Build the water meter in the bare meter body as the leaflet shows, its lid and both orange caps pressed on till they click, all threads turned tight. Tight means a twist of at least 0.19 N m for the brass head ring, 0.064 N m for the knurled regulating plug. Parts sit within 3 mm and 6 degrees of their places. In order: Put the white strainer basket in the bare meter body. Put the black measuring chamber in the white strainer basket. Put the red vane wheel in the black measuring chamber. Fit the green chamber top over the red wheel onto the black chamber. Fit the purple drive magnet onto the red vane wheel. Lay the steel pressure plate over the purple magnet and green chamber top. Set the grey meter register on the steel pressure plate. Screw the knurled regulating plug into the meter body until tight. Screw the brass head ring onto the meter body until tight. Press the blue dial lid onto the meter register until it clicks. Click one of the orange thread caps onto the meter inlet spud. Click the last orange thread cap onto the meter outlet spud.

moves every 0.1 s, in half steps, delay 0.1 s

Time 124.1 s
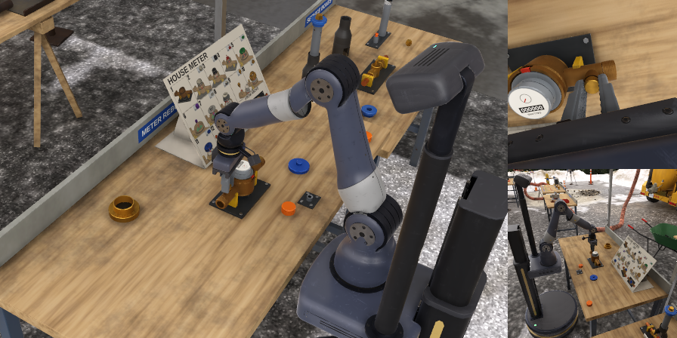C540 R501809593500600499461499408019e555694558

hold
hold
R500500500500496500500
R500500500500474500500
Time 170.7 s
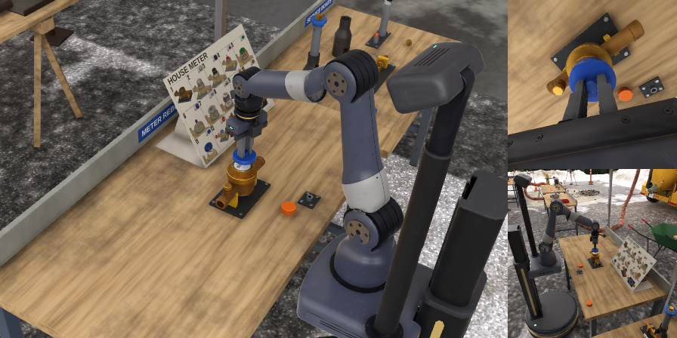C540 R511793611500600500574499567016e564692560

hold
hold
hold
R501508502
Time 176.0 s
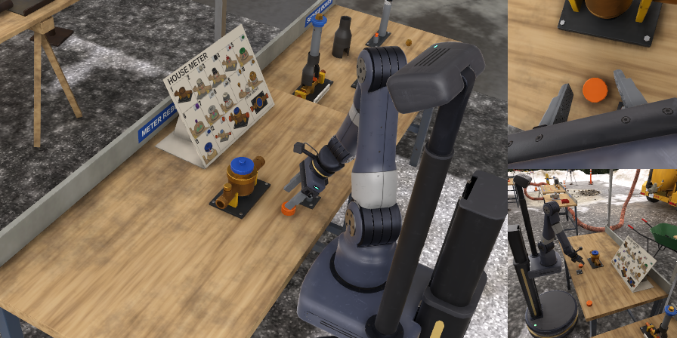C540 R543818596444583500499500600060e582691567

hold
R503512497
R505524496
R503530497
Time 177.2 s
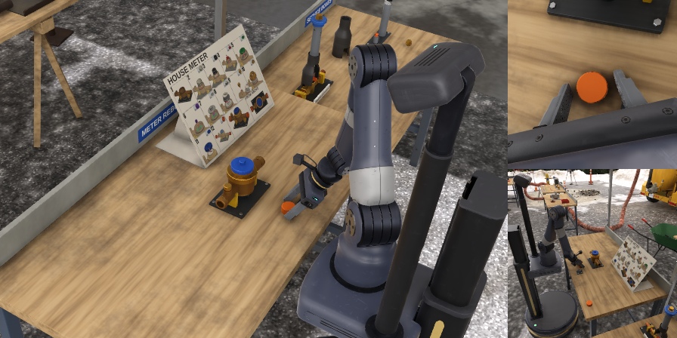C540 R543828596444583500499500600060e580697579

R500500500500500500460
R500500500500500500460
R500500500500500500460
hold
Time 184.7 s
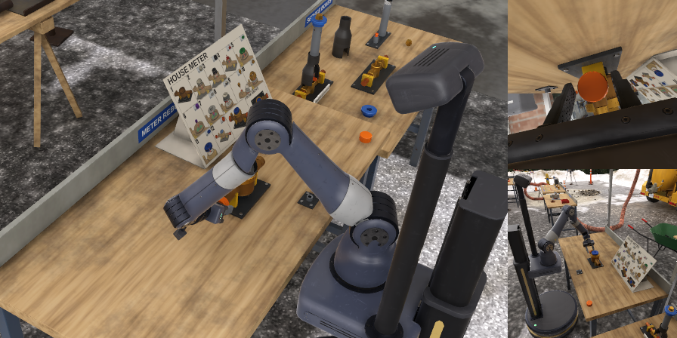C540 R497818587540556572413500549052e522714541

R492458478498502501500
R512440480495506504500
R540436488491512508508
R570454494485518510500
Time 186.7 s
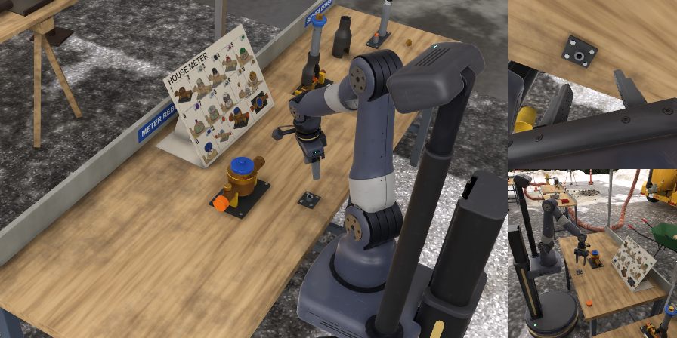C540 R562806615518598504475500597060e578689559

R551512590498526523500
R553512591499526524500
R553510591500528526500
R554508588503528526500
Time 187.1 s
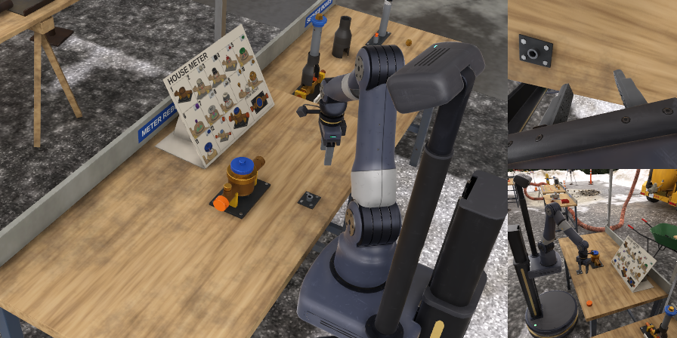C540 R573809635500600499497501600060e583693573

R554506585503526526500
R557504582503526526500
R559504581506526526500
R559502578509524526500
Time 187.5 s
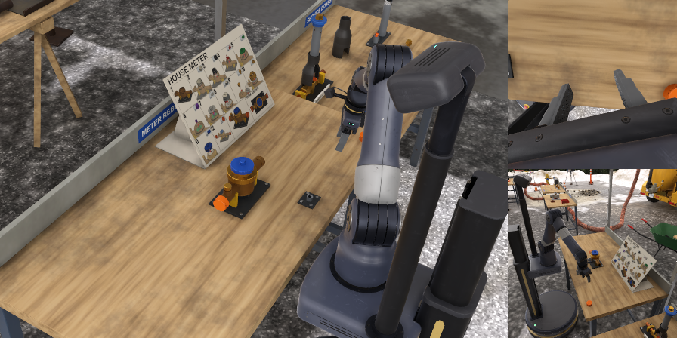C540 R585810655480598503518501598060e592700586

R559502578509524526500
R561500577510524525500
R561500574510524525500
R562504573513524525500
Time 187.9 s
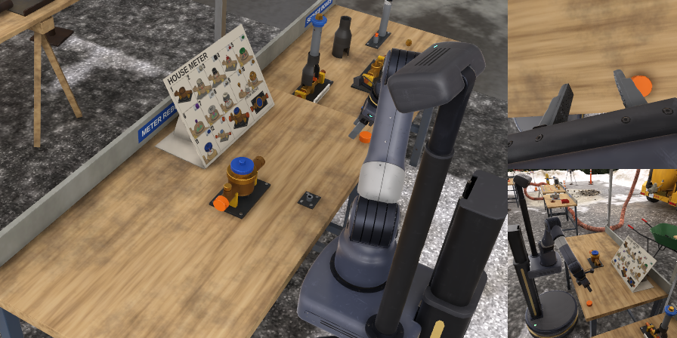C540 R598811672462591514536500593060e604709596

R556514565513522523500
R534530539509512514500
R511540514504504505500
R500526503
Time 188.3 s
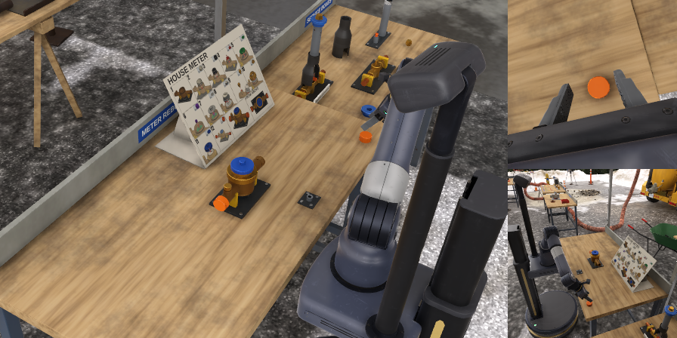C540 R610815686451583527549501587060e614720603

R499508498
hold
hold
hold
hold
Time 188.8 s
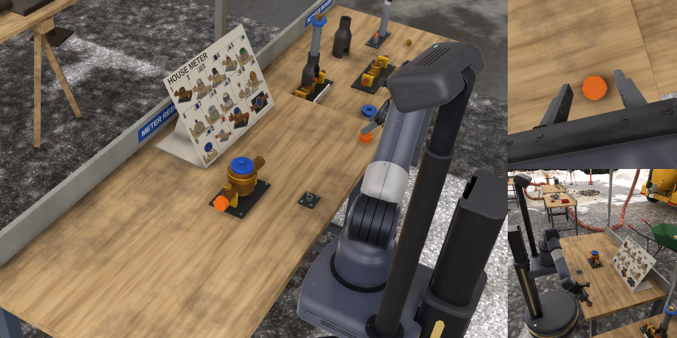C540 R610818686451583528549500587060e614721604

R496498498
R495498497
hold
hold
hold
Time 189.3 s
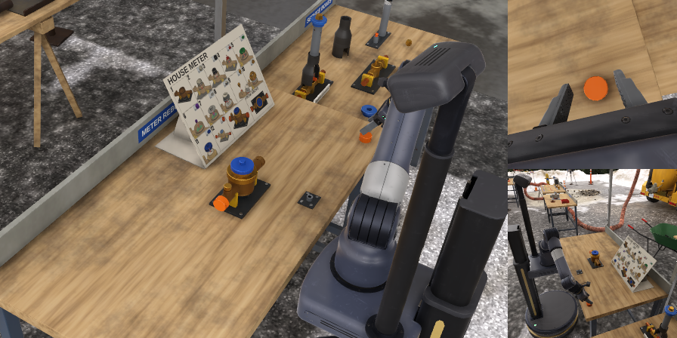C540 R610818686451583528549500587060e614721604

R500512497
R499526496500502500500
R497532497
R499532498500500500500
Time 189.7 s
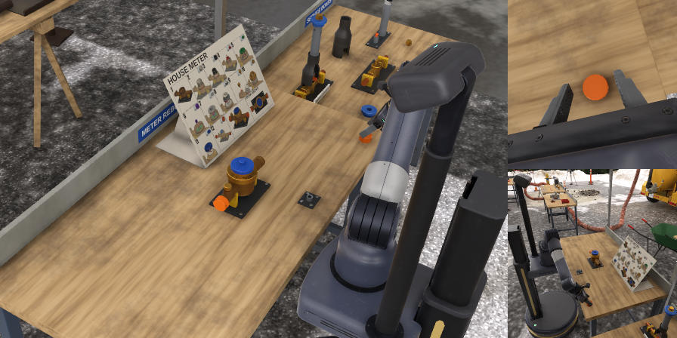C540 R610822685451583528550500587060e614722605

R502530499
R502524499
R499514498
hold
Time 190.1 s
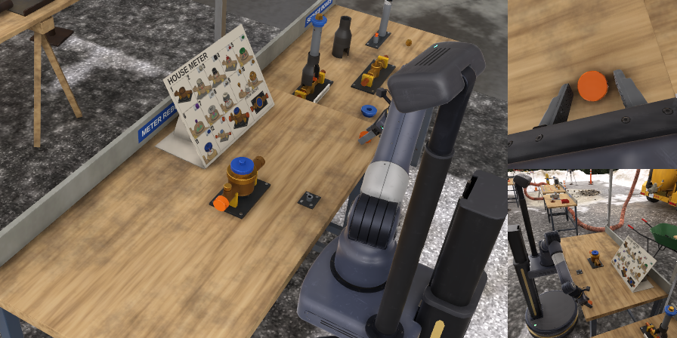C540 R610828685451583528550501587060e615726607

hold
R499498498500500500460
R499498498500500500460
R499498498500500500460
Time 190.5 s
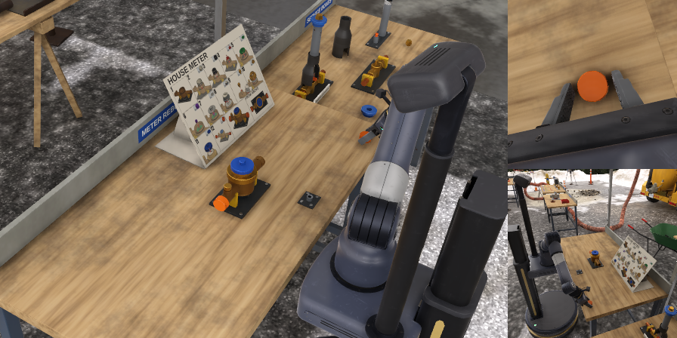C540 R610829685451583528550501587051e615726607

R499498498500500500460
R500498500500500500461
hold
hold
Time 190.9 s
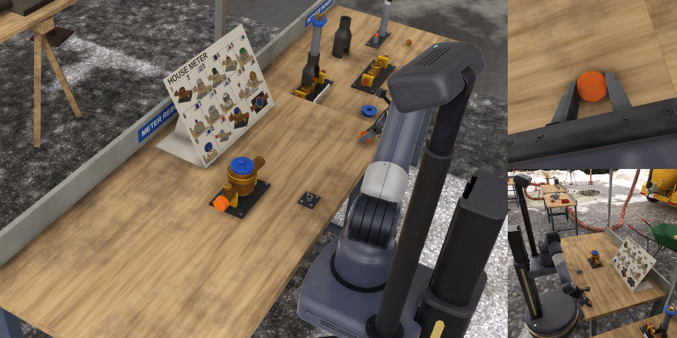C540 R610829686451583527550501587038e615726608

hold
R500474497
R497446497
R489422493498506494500
R480416488494512489500
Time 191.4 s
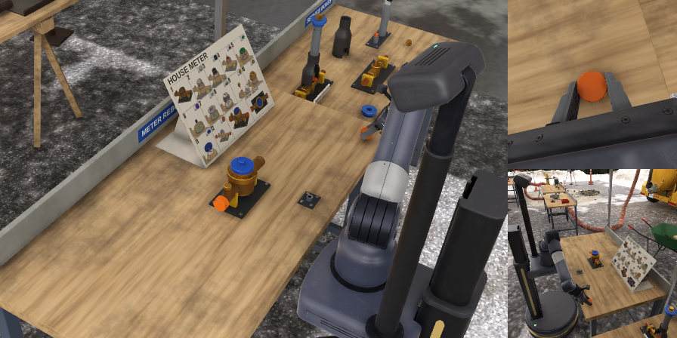C540 R610823686451583528550500587038e615723606

R469438481490518485500
R460474476485524481500
R455494477484526480500
R454498476482528478500
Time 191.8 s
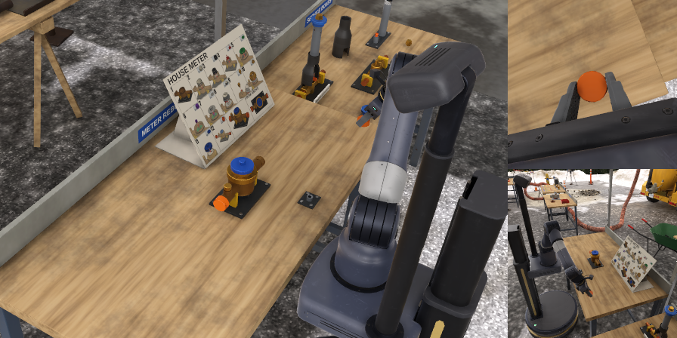C540 R604811682464589527561501579038e606711598

R454500473481528480500
R456500471480526482500
R456502471479528484500
R454500473479528484500
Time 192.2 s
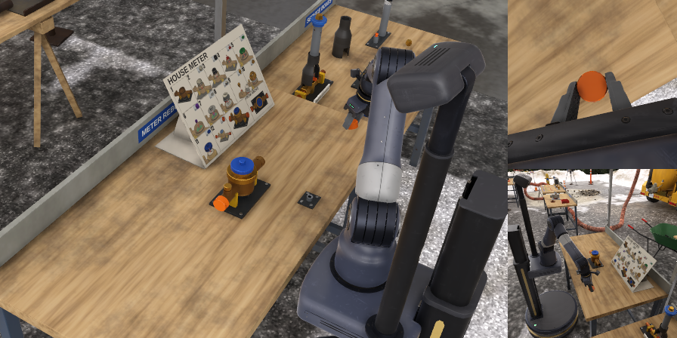C540 R594811676483597519576500565038e595707595

R453498471477528485500
R453498468476528486500
R453500468474528487500
R453498471476526489500
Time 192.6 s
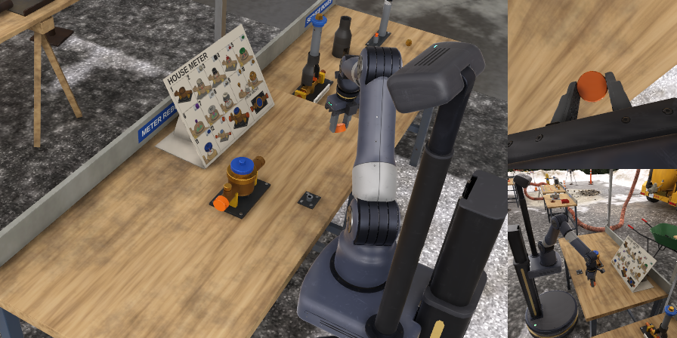C540 R584811670498600504588500548038e587707595

R452498470475526492500
R451498468474528493500
R449498469474528493500
R449498469472528494500
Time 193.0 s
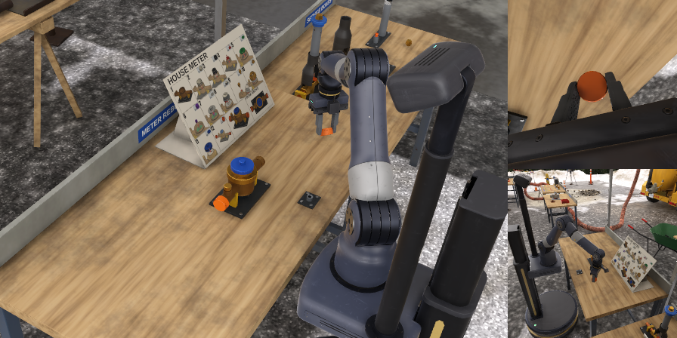C540 R573810664505599485596500529038e580711599

R448498468473526496500
R449496469472526497500
R448496468473528499500
R448496468473528502500
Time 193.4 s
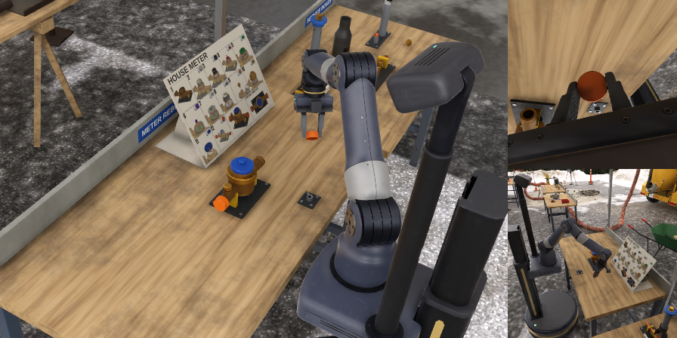C540 R562810657503593464600499508038e575717604

R446496469471526503500
R448494471471526503500
R445494470473528504500
R445494470474526506500
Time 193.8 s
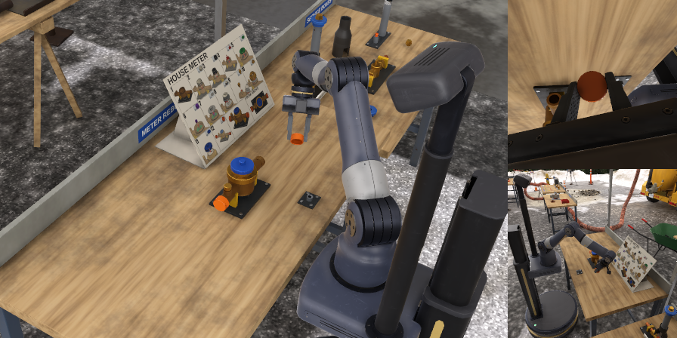C540 R550809651493583445599499487038e571723608

R445494470474526509500
R444494473474528509500
R444496473474528509500
R446502475476526512500
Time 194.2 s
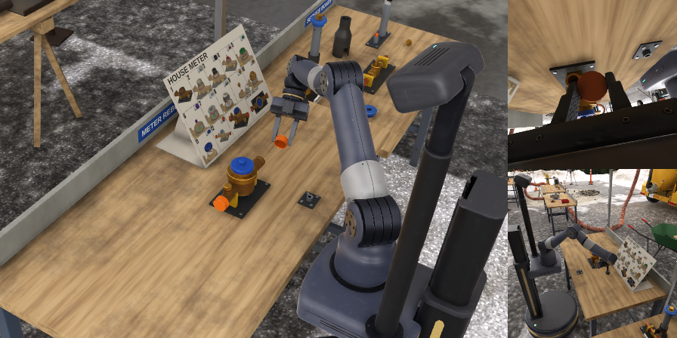C540 R537808645477570433594500467038e570728611

R454518478480522511500
R467538485485516507500
R484546493493510504500
R496540495
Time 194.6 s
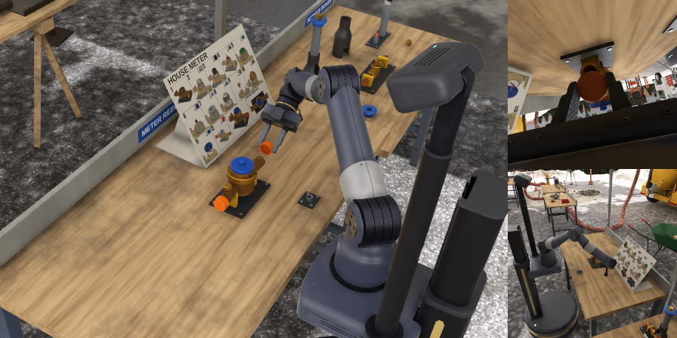C540 R527812640461557428588499452038e568733614

R502524499
R502508499
hold
hold
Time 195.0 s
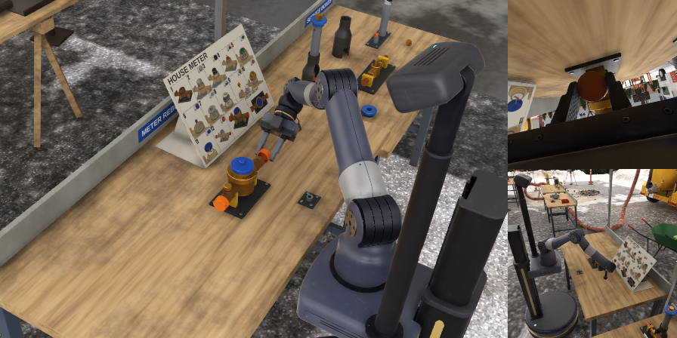C540 R527818640460556428587499451038e568736615

hold
R502498499
hold
R503498497
hold
R502498499
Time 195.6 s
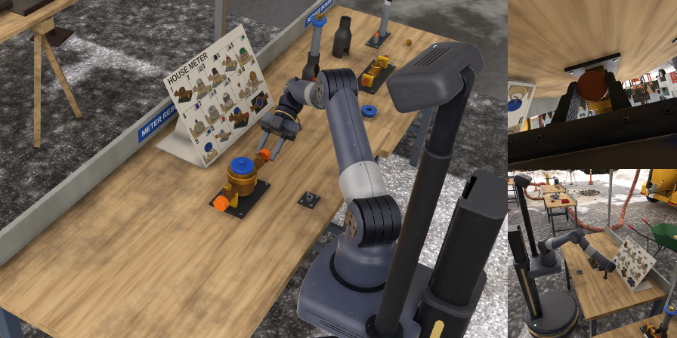C540 R527818640460557428587499451038e568735615

hold
R500500497
R494500489501498502500
R489500480
R489498480
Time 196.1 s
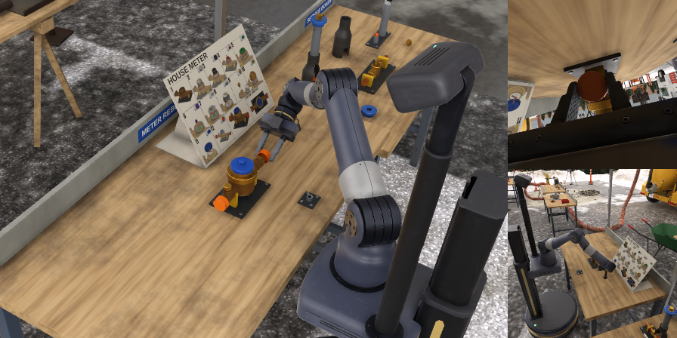C540 R526818639460557428587500452038e568735615

R492498484
R493498485
R492498484
R493498482
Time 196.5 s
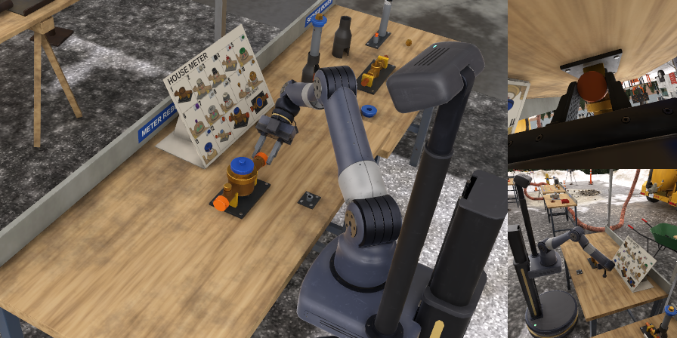C540 R524818635460557428587500452038e566733613

R492500481498500501500
R490500482
R488500476
hold
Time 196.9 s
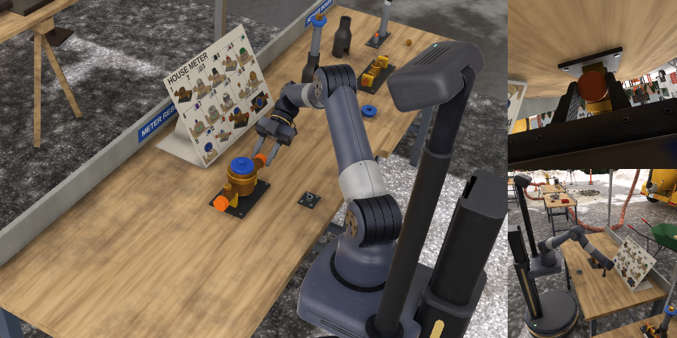C540 R523818634460557428587500451038e566731612

hold
R494500487
R499500496
R502500499
